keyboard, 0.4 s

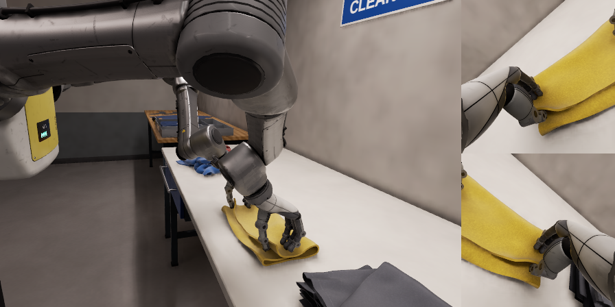R 121 372 601, -1 100 0, 94 1 33, 35, tips 14 25 134, 24 77 135, 6 76 136, -11 77 132. L 43 371 822, -1 100 0, -94 -1 -33, 35, tips 14 -25 134, 25 -76 136, 6 -76 135, -11 -77 132. Base. Camera 1227, 1 24 97, 100 -3 0

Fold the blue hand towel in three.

R> a15 r1 s5 k1 j3 x1 L> a15 r1 s5 k1 j2
